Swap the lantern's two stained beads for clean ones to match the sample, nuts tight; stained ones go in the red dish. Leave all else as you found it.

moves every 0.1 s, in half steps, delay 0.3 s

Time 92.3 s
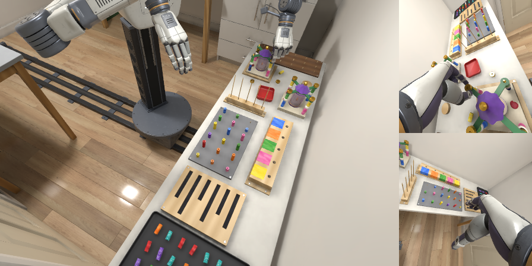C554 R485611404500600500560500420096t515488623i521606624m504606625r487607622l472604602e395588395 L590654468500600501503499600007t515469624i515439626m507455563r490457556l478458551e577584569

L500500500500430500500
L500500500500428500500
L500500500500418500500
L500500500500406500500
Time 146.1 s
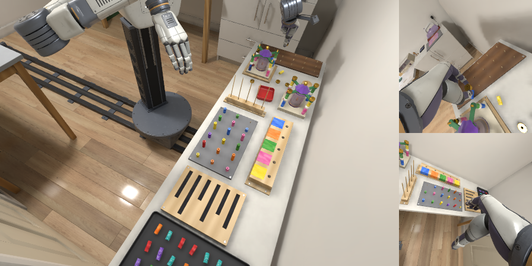C554 R485611404500600500560500420096t515488623i521606624m504606625r487607622l472604602e395587395 L614652496500600500435500424007t516468624i515438625m507455562r490458556l478458551e579588557

L519578511499510498500
L509564505
L504546502
L500530500
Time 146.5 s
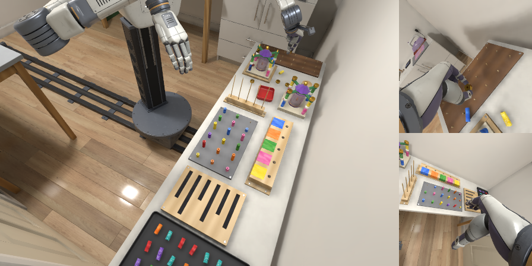C554 R485611404500600500560500420096t515488623i521606624m504606625r487607622l472604602e395587395 L624668502499600500424499436007t516468624i515438625m507455562r490458556l478458551e579592559

L500518500
L500508500500502500500
hold
hold
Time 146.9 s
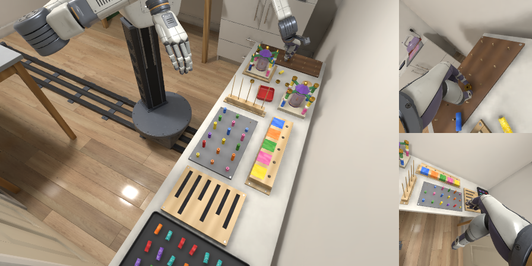C554 R485612404500600500560500420096t515488623i521606624m504606625r487607622l472604602e395587395 L625677502500600500423500436007t516468624i515438625m507455562r490458556l478458551e579595557

L500502500t501488496i502512496r500499500
Lt500496499i500504499
Lt500501500i500499500r500501500
Lt500503500i500497500r500501500
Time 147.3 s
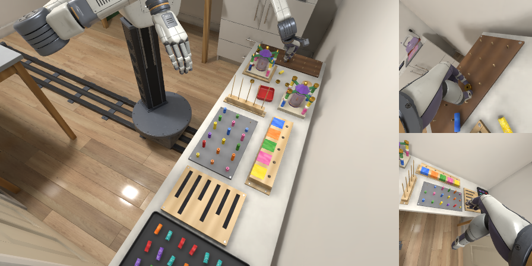C554 R485611404500600500560500420096t515488623i521606624m504606625r487607622l472604602e395587395 L625678502500600500422500437007t516469624i515438625m507455562r490458556l478458551e579595557

Lt500503500i500496500
hold
L500500500
hold
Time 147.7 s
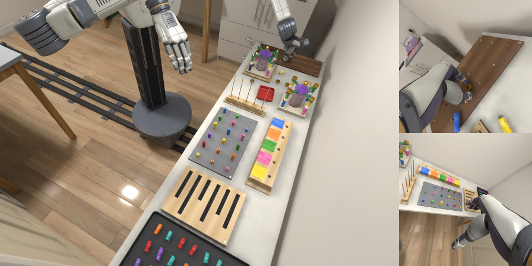C554 R485611404500600500560500420096t515488623i521606624m504606625r487607622l472604602e395587395 L625678502500600500422500437011t516472624i515436625m507455562r490458556l478458551e579595557

Li499498500
L500498500
L500494500
L500482500m500501503r500501502l500501501
L500472500m500501506r500502503l500502504
L500462500m500501504r500501506l500501503
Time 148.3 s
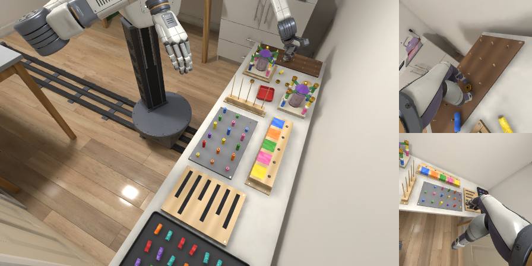C554 R485611404500600500560500420096t515488623i521606624m504606625r487607622l472604602e395587395 L625677502500600500422500437014t516473624i515433625m507455562r490458556l478458551e579595557

L497452500500502500500i500501500m500501507l501501506
L491438495500506500500r500500503
Re501500502 L483430491500512500500m499500505r500500502l501501504e497472522
L469422486500524500500r500500502
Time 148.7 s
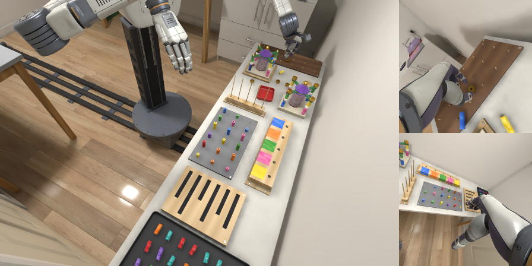C554 R485611404500600500560500420096t515488623i521606624m504606625r487607622l472604602e395587395 L624670502500600500422500437013t516473624i515433625m507456568r490460562l478460555e579592560

L454420480500534500500m500500502r500500502
L439426471500546500500m500500502r500500502
L429438467500556500500t499500500
L418452463500562500500
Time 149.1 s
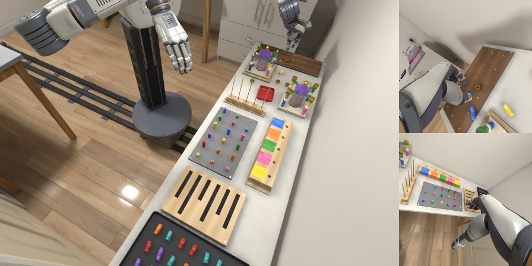C554 R485612404500600500560500420096t515488623i521606624m504606625r487607622l472604602e395587395 L618654499500600500413500451013t516473624i515434625m506457573r490460564l479461559e578587566

L411462458500568500500
L411476458500568500500e493492521
L415486460500566500500
L430502469501554502500
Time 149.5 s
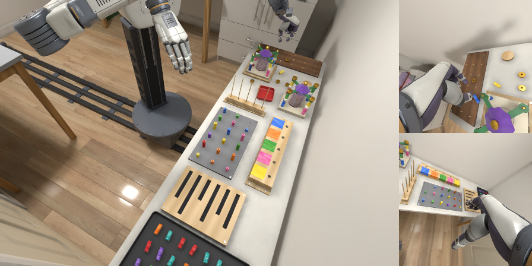C554 R485611404500600500560500420096t515488623i521606624m504606625r487607622l472604602e395587395 L602643491500600500400500493012t515473624i515434625m506457574r490460566l479461559e576586573

L450516478500538503500
L475524487498520501500
L491528495498508501500
L497526500
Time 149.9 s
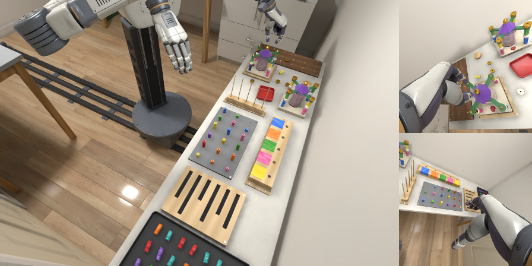C554 R485611404500600500560500420096t515488623i521606624m504606625r487607622l472604602e395587395 L587642484500600500405500531012t515473624i515434625m506457574r490460566l479461559e575585574

L500522500
L500514500
hold
hold
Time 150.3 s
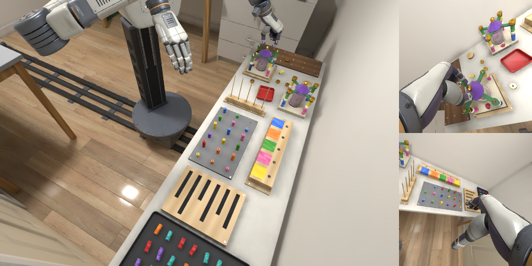C554 R485611404500600500560500420096t515488623i521606624m504606625r487607622l472604602e395587395 L585648483500600500406500535012t515473624i515434625m506457574r490460566l479461559e576587574

hold
L503500500t500495500i500505500
L504500499
Lt500495500i500505500
Lt500496500i500505500
Lt500501500i500505500
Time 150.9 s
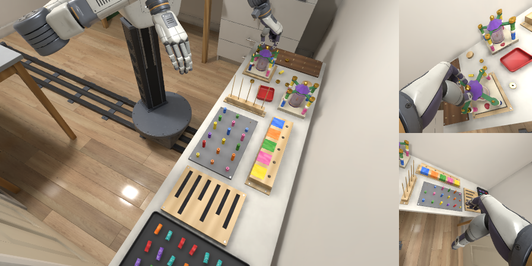C554 R485611404500600500560500420096t515488623i521606624m504606625r487607622l472604602e395587395 L586648483500600500406500535009t515471624i515436625m506457574r490460566l479461559e576587574

Lt501497499i501502499
L500496500t501491497i501507497m500500498r500500499l500500499
L500492500t502484495i502512495m500500497r500500497l500500497
L500482500t501483494i502515494m500500497l501500497
